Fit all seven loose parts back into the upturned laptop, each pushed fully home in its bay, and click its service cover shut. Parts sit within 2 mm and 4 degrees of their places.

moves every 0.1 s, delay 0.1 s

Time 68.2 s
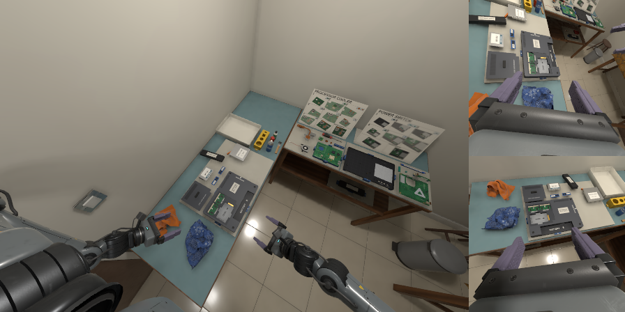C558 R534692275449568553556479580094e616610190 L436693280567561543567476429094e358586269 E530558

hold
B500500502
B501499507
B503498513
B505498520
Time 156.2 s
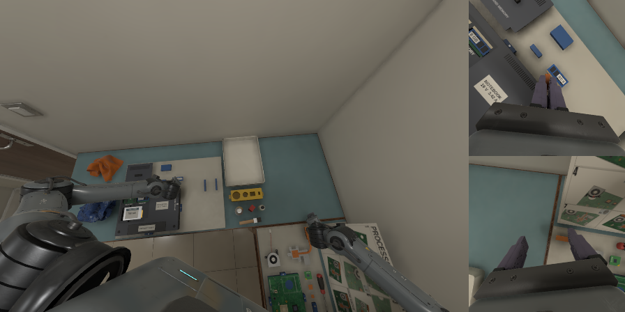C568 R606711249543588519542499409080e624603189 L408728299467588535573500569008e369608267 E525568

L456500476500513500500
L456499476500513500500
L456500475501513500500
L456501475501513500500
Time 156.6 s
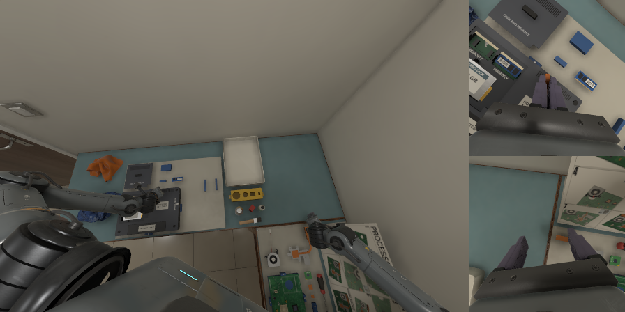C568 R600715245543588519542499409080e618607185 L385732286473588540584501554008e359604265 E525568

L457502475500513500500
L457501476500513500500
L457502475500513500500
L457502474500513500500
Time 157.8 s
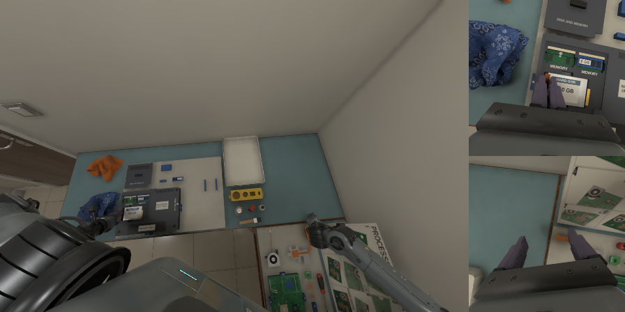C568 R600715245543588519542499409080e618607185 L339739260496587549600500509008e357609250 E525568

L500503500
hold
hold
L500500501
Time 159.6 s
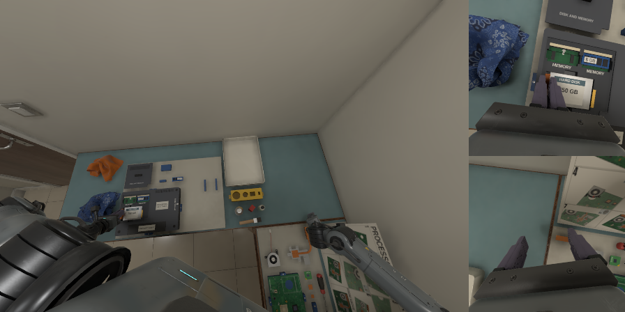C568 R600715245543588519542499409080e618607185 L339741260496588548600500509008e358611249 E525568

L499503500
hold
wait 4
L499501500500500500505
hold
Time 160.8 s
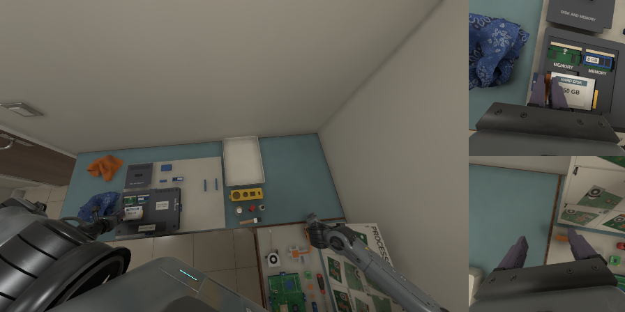C568 R600715245543588519542499409080e618607185 L339742260496588547600500509013e358612249 E525568

L500500500
hold
L500500500500500500518
L500499500
hold
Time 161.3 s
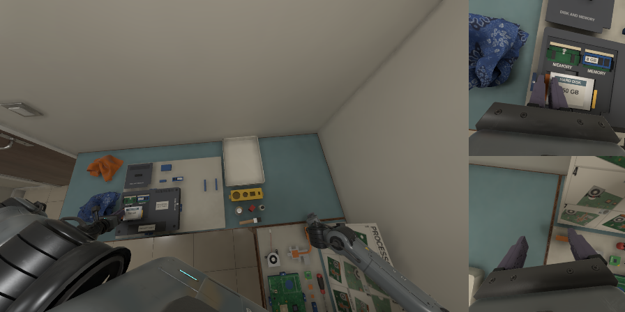C568 R600715245543588519542499409080e618607185 L339742260496588547600500509013e358612249 E525568

L500499500
L500499500
L500499500
hold
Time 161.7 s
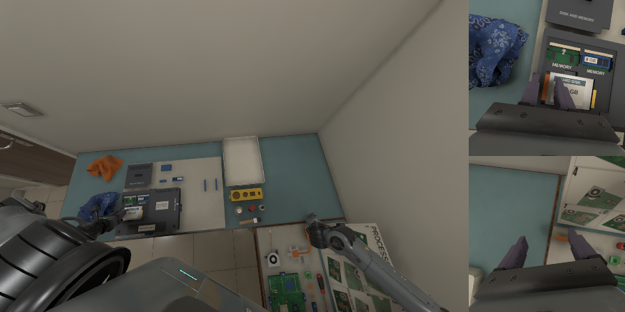C568 R600715245543588519542499409080e618607185 L339742260496588547600500509031e358611249 E525568

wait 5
L500498500
L500494500
L500487500
L499480500
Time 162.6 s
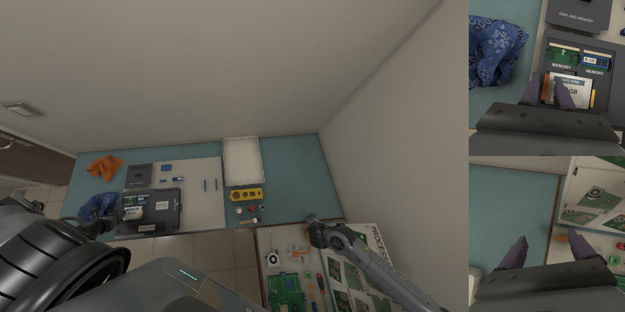C568 R600715245543588519542499409080e618607185 L339741260496588547600500509031e357610250 E525568

L499472500
L500467500
L500467500
L500471500
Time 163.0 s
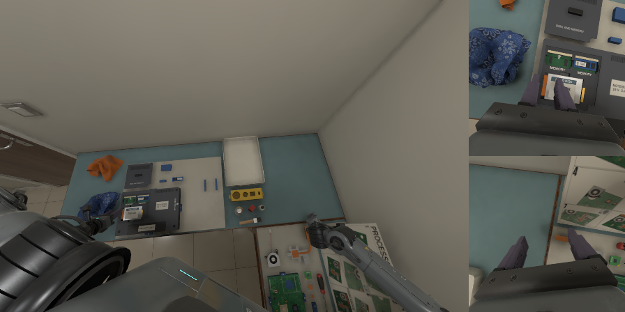C568 R600715245543588519542499409080e618607185 L339727260495588547600500509031e353596256 E525568

L500480500
L500488500
L501495500
L500498500
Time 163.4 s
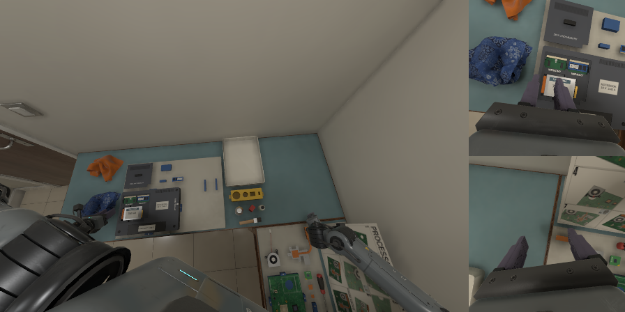C568 R600715245543588519542499409080e618607185 L339719260496588547600500509031e352591258 E525568

hold
hold
B501501500
B509505501
B521512502
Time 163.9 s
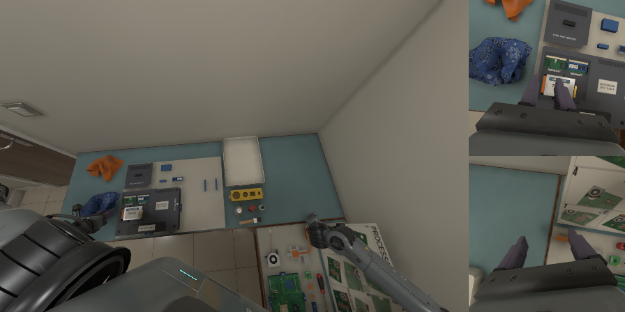C568 R600715245543588519542499409080e618607185 L339719260496588547600500509031e352591259 E525568

B532518503
B536520503
B529516502
B515508501
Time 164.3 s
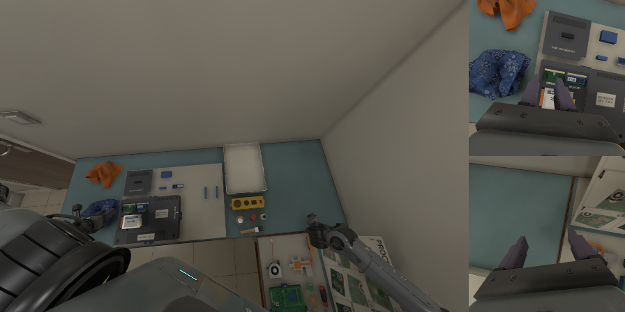C568 R606711247543588519542499409080e624604186 L344715261496588548600500509031e358588259 E525568

hold
hold
hold
hold
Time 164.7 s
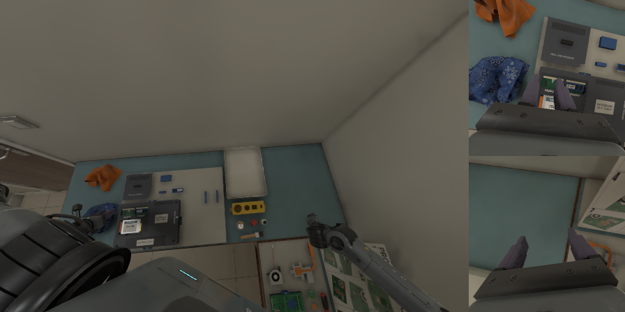C568 R599712248543588519542499409080e617604189 L338716262496588547600500510031e351588261 E525568

hold
L504501501499496498540
L509501504497490495540
L516502508495482491540
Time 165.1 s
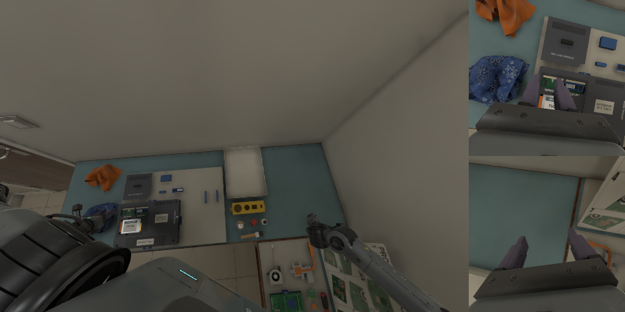C568 R599712249543588519542499409080e617604189 L339716263495589546599498514031e351586262 E525568

L522503510492475488540
L529504512490468486540
L532504514489462485531
L534505515489460486500
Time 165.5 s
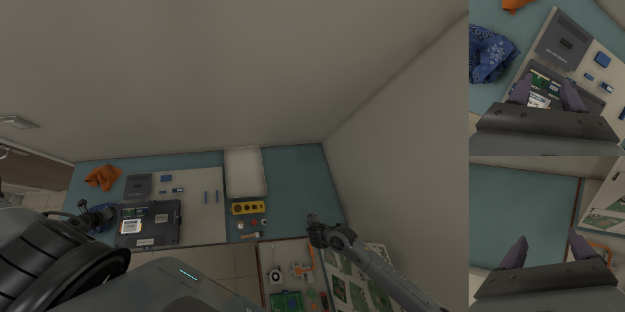C568 R599712249543588519542499409080e617604189 L348717267496594535587486548063e351581267 E525568

L534505515488459488500
L534505514488458491500
L534506514487458493500
L533507514487458494500
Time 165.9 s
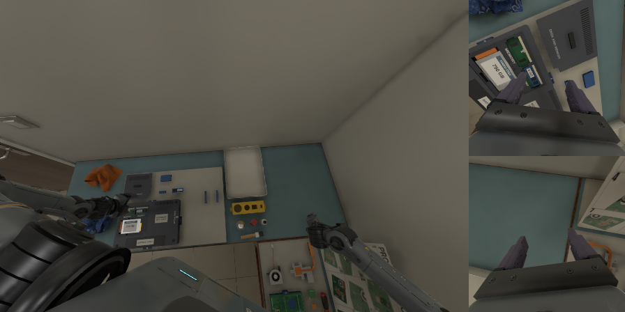C568 R599712249543588519542499409080e617604189 L363719273497599516538486591079e352576271 E525568

L534507514487458496500
L534508514487457499500
L534508514487457501500
L533508513487458503500
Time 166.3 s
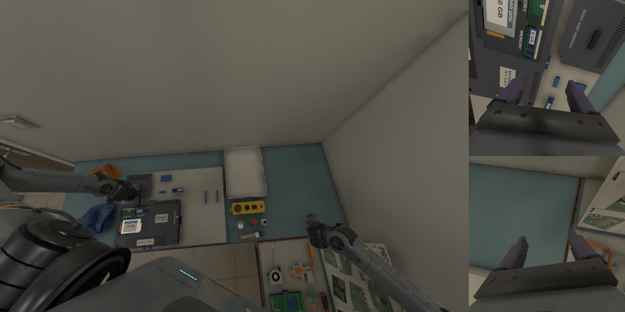C568 R599712249543588519542499409080e617604189 L378723280499600496474504596079e354582273 E525568

L533509513486458505500
L534510514486458508500
L534510514486459510500
L533510513486461511500e531540514
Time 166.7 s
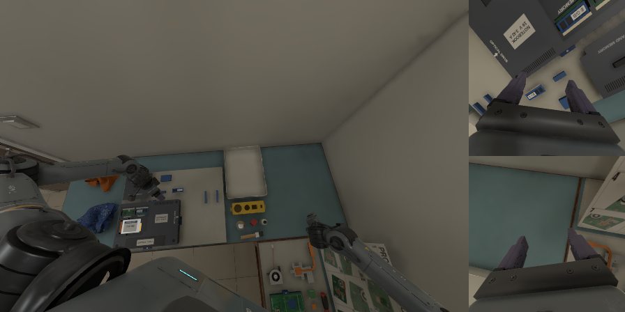C568 R599712249543588519542499409080e617604189 L395727287501596474416515552079e364602277 E525568

L531511513487463512500
L526513511489469511500
L520516507491477510500
L512516504495486506500
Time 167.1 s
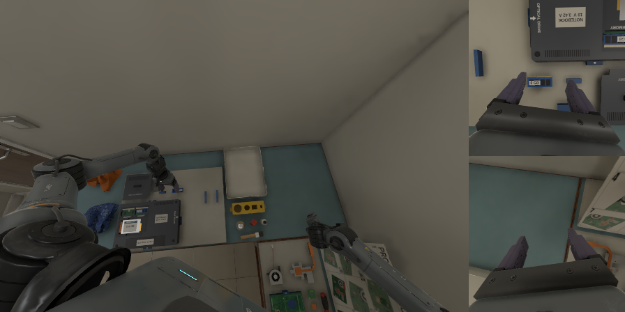C568 R599712249543588519542499409080e617604189 L408733292504590458400505501079e379617282 E525568

L506515503498494503500
L500511501499498502500
L501507500
L500504500
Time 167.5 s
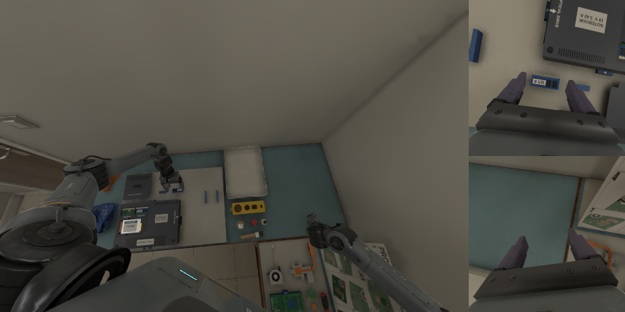C568 R599712249543588519542499409080e617604189 L411738294504589454400500491079e385621283 E525568

hold
hold
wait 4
L500501500
L500503500
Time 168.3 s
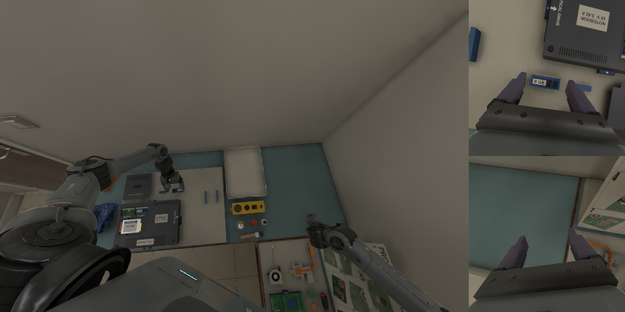C568 R599712249543588519542499409080e617604189 L411739294504589455400500492079e385622283 E525568

L500506500500500499500
L500509500
L500510500
L501509500
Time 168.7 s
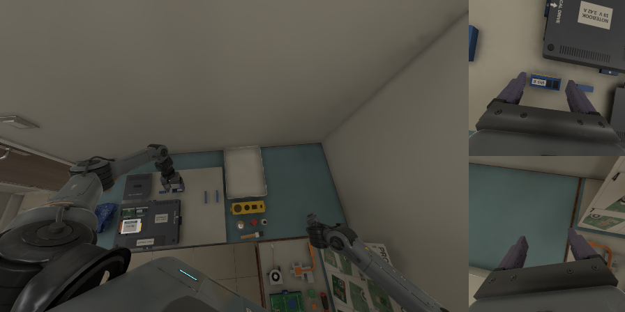C568 R599712249543588519542499409080e617604189 L410741293504589455400500491079e387623283 E525568

L500507500
L500505500
hold
hold
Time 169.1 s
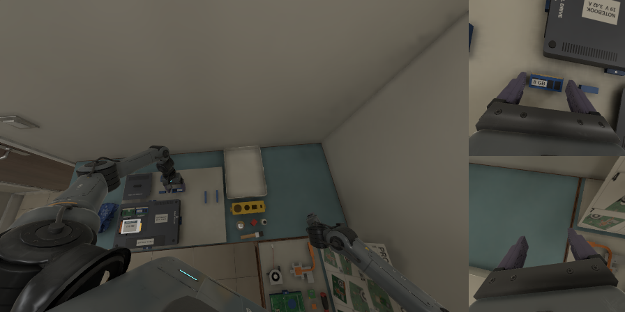C568 R599712249543588519542499409080e617604189 L411745294504589455400500492079e390625284 E525568

L500500500500500500485
hold
hold
hold
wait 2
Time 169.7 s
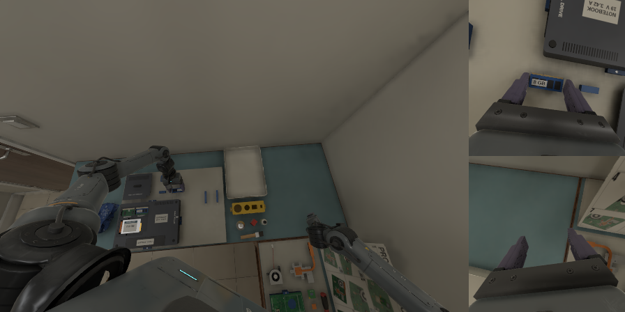C568 R599712249543588519542499409080e617604189 L411745294504589455400500492067e390625284 E525568

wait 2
L500498500
L500496500
L499491500
L499486500500501500500
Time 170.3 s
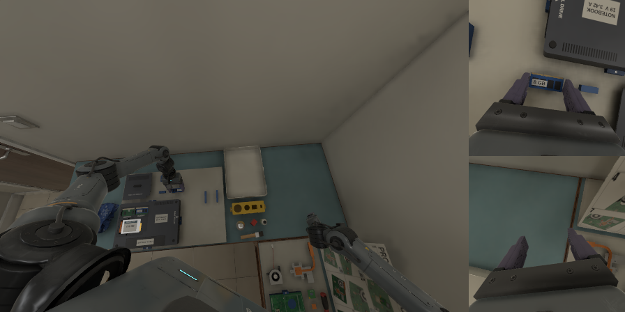C568 R599712249543588519542499409080e617604189 L411744294504589455400500492067e389625284 E525568

L497481499500503500500
L494479498501506500500
L489481495501513500500
L484486493502519500500
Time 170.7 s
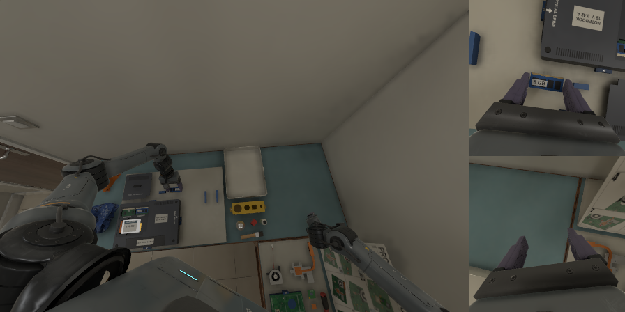C568 R599712249543588519542499409080e617604189 L409735293501590456400500499067e380618283 E525568

L480492491502524499500
L477496489502528499500
L476498489503530499500
L476499491503530499500
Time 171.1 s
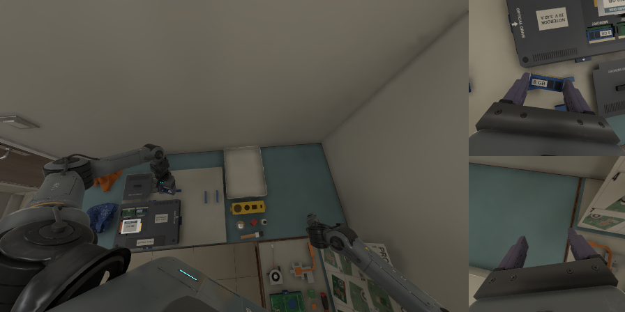C568 R599712249543588519542499409080e617604189 L401732289487591460405501532067e376614282 E525568

L476498491502529499500
L477498490502529498500
L477498490502529498500
L477499491502530498500
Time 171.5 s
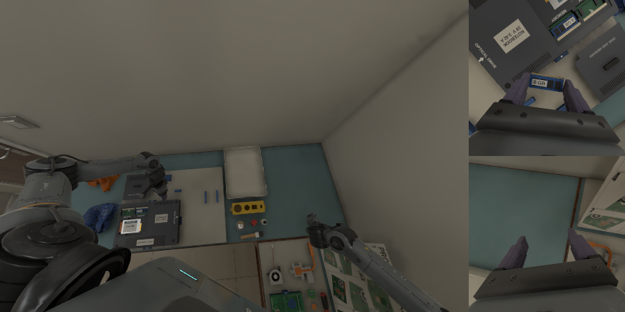C568 R599712249543588519542499409080e617604189 L389731284473593475434501575067e368606279 E525568

L478499492502530497500
L478499491502529497500
L478499491501529497500
L479499490500530497500
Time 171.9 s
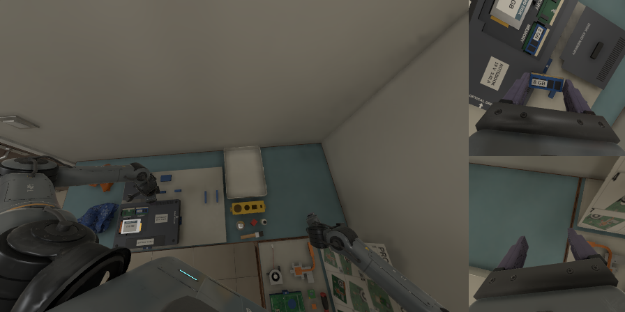C568 R599712249543588519542499409080e617604189 L379731280469594491473500596067e361599276 E525568

L479500491501530497500
L479500491500530497500
L480500490500530497500
L481500491500530496500
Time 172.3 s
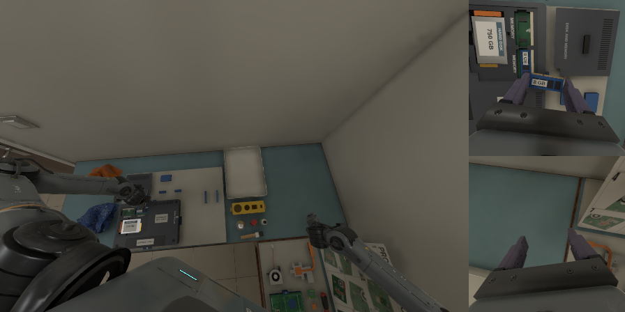C568 R599712249543588519542499409080e617604189 L371730277471596503514501599067e358593274 E525568

L480500490499530497500
L479501490499530497500
L481501490499530497500
L481501490498531498500
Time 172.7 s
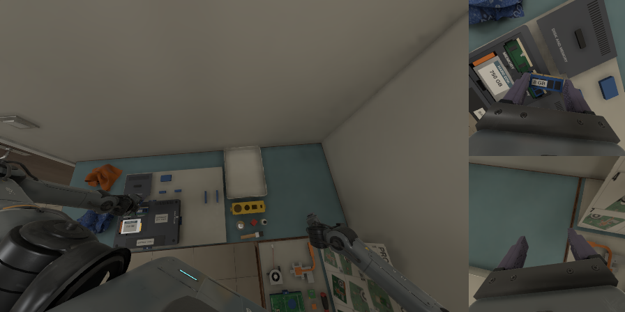C568 R599712249543588519542499409080e617604189 L361731271481597514561500579067e355588271 E525568

L480501489498530498500
L480501489498530498500
L481502488498530499500
L482503489498528499500
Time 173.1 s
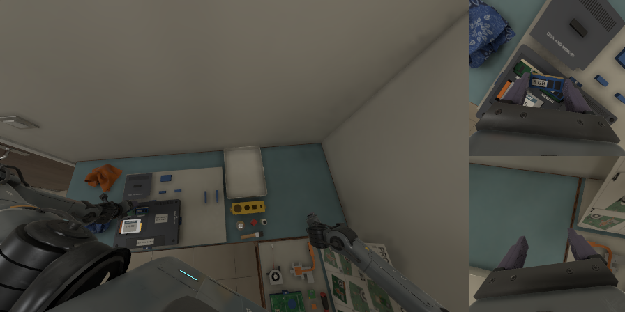C568 R599712249543588519542499409080e617604189 L352731267491598517590500543067e354588269 E525568

L485505490498523499500e502507500
L488508492498518499500
L494511497499511500500
L496511497499505500500
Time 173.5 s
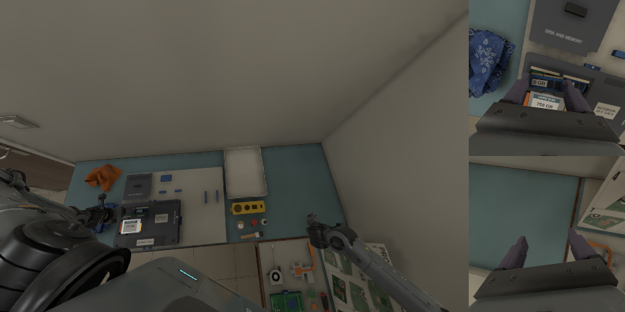C568 R601711246543588519542499409080e619603186 L349733262498599516599500514067e357590267 E525568

L499509498500502500500
L499505500
L500503500
hold
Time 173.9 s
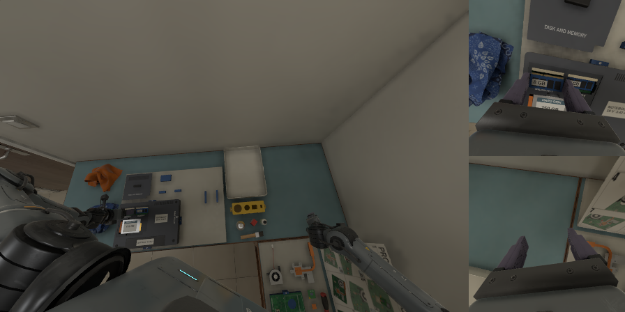C568 R601711246543588519542499409080e619603186 L347736261499599516600500509067e358595266 E525568

hold
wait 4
L499500500499501501500
L499501500499501503500
L500502501500500504500
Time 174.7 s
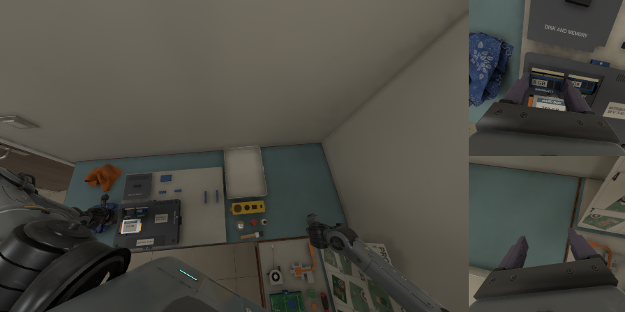C568 R601711246543588519542499409080e619603186 L347737261498599515600501508067e358594266 E525568

L500503500500500504500
L500503500
L500503500
L501502500
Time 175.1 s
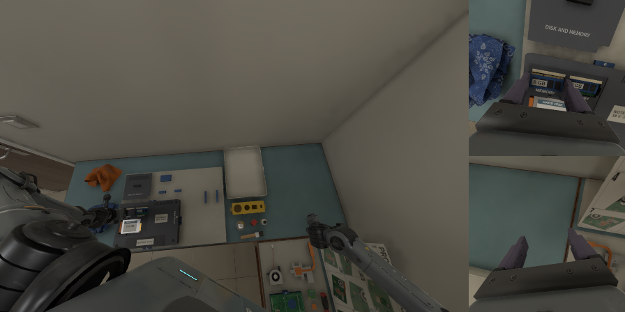C568 R601711246543588519542499409080e619603186 L347738261493599515600506508067e359596266 E525568

L502501500
L502501500500500499500
L501501500500500497500
L500501500500500497500
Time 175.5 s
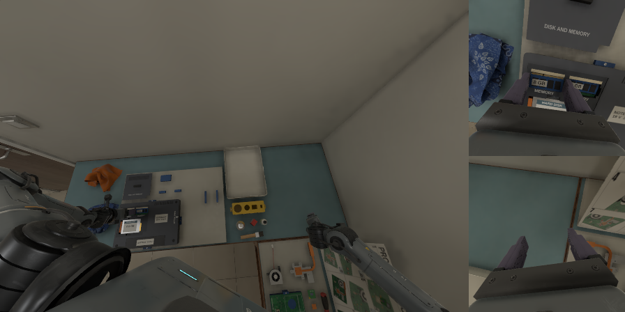C568 R601711246543588519542499409080e619603186 L348738261494599515600505508067e359596266 E525568

L499502500500500498500
hold
hold
hold
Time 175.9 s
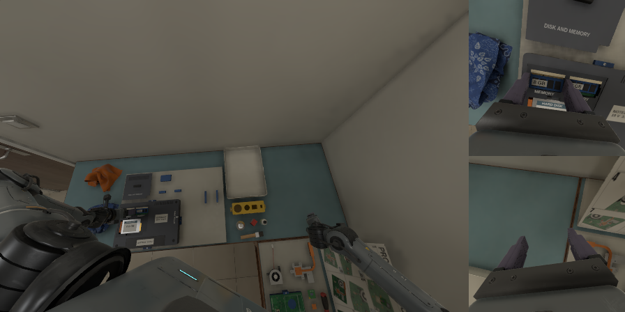C568 R601711246543588519542499409080e619603186 L347739261497599515600502508067e359597266 E525568

hold
hold
L500500500500500499509
hold
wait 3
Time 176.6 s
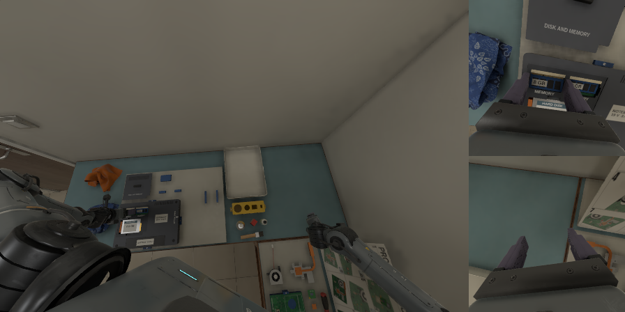C568 R601711246543588519542499409080e619603186 L347739261498599515600501508076e359597266 E525568

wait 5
L500499500
L500497500502500500460
L500497501505500501460
L500499501507500501460
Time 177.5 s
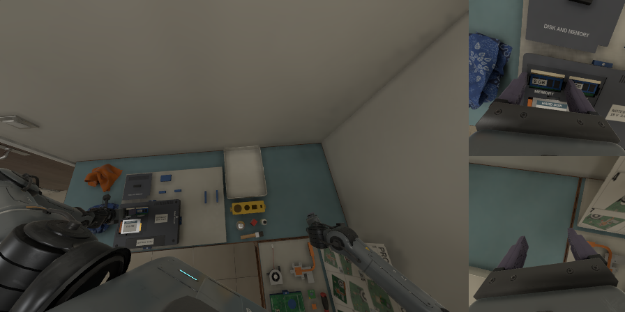C568 R601711246543588519542499409080e619603186 L347738261497598518600501508076e358597265 E525568

L500499502508500500500
L499499502509500500462
L499500502510500500500
L501502501509500500500
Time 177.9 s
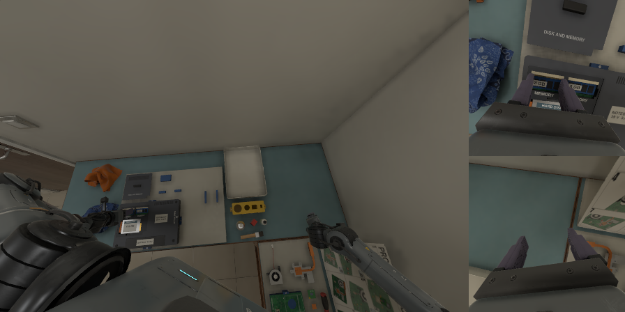C568 R601711246543588519542499409080e619603186 L347738262497596528600501508043e359599263 E525568

L500503501506500500500
L500505501
L500505500
L500504500
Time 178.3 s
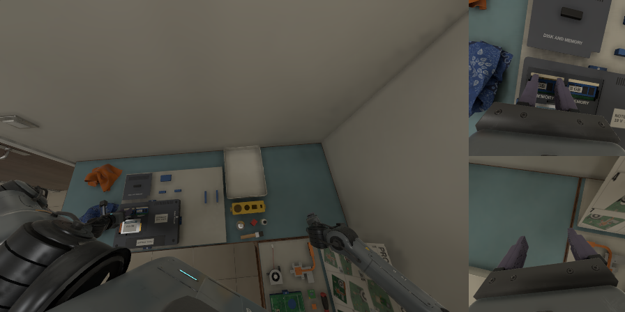C568 R601711246543588519542499409080e619603186 L347740262497593537600500508034e360604259 E525568

L500502501
L500502502
L500502504
L500502506
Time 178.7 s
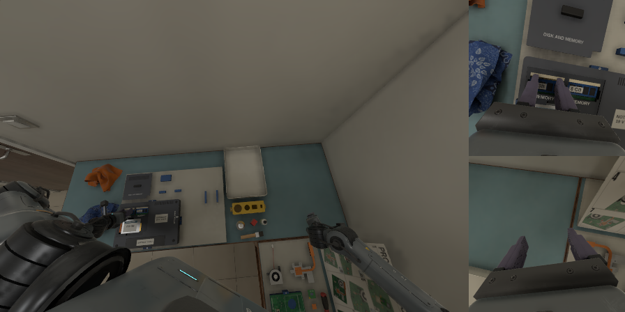C568 R601711246543588519542499409080e619603186 L347740263497593536600500508034e360604260 E525568

L500502507
L500502506
hold
hold
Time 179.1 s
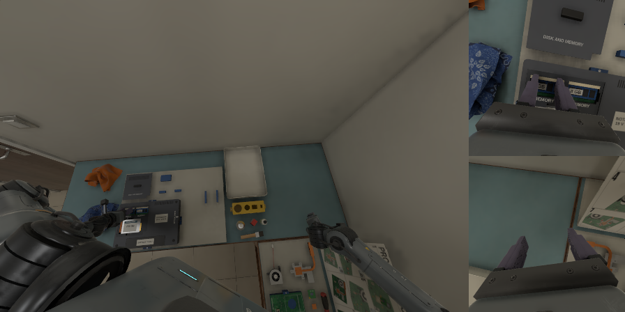C568 R601711246543588519542499409080e619603186 L347740264497593536600500508034e360604260 E525568

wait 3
L501500503
L501498503
L500494502
L499489501
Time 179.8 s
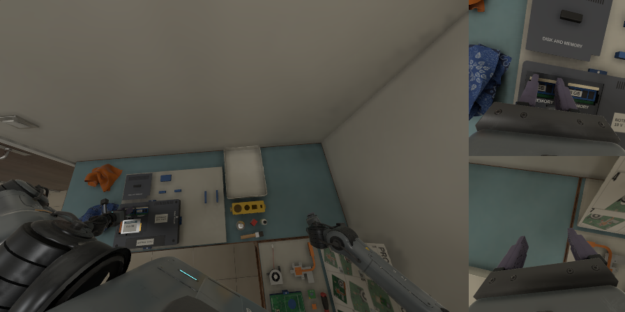C568 R601711246543588519542499409080e619603186 L347740265497593537600500508034e360603260 E525568

L500486505501500500500
L501484511502500500526
L503486522502500500500
L503489533503500500500
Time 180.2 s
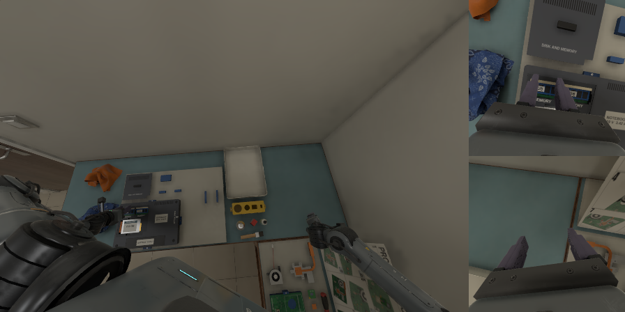C568 R601711246543588519542499409080e619603186 L347734267497592538600500508034e358598262 E525568

L504494544505501500500
L505498549505501501500
L505501550505500501500
L504503545505500500500
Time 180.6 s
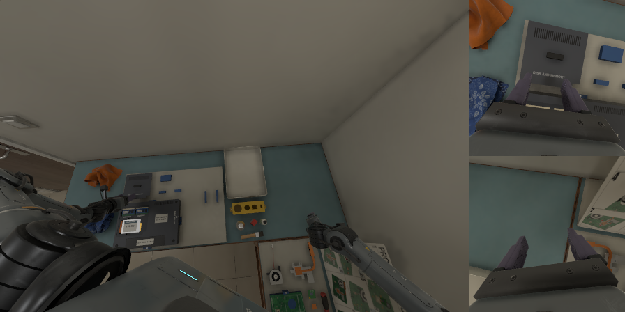C568 R601711246543588519542499409080e619603186 L349731288496589545600500507060e358594267 E525568

L503506533504500500500
L503508521
L502509510
L500507504501500500500
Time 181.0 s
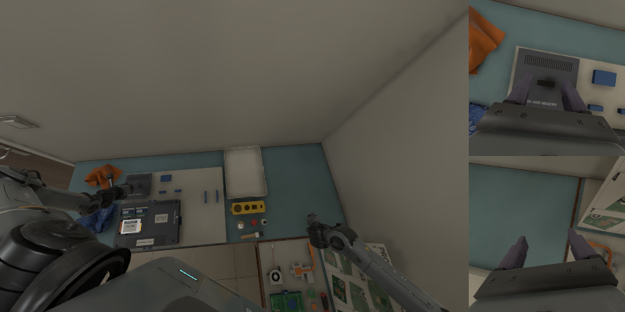C568 R601711246543588519542499409080e619603186 L351733300496587549600500507060e360597268 E525568

hold
L500501499
hold
hold
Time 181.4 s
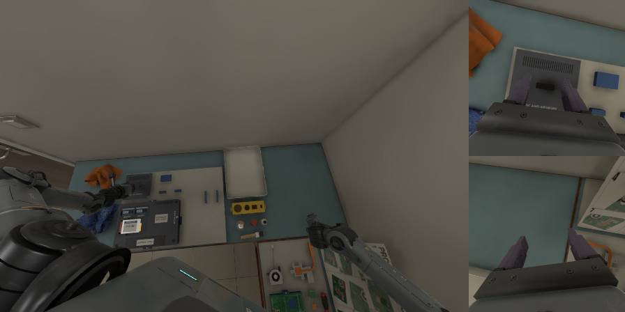C568 R601711246543588519542499409080e619603186 L351735301496587549600500507060e361599268 E525568

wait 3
L500502500
L500504500500499500500
L501507500
L500509500
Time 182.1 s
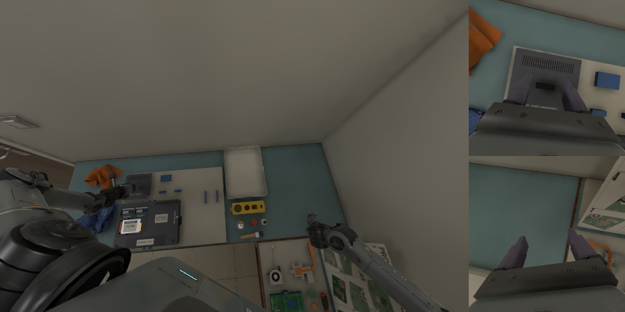C568 R601711246543588519542499409080e619603186 L351737301496587549600500508060e362601267 E525568

L500510499
L500510499
L500508500
L501505500
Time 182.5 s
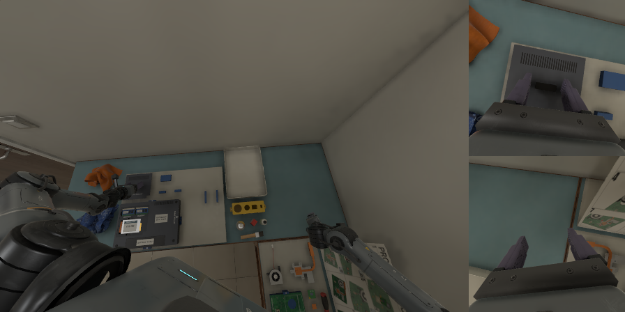C568 R601711246543588519542499409080e619603186 L351741301496587549600500508060e363605266 E525568

L500502500
hold
hold
L500500499500500500476
hold
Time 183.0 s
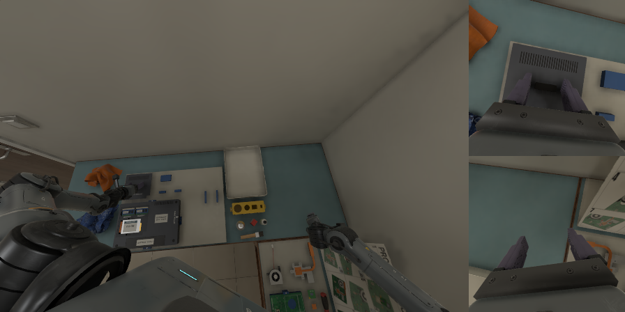C568 R601711246543588519542499409080e619603186 L351742301496587549600500508060e364606266 E525568

hold
hold
hold
hold
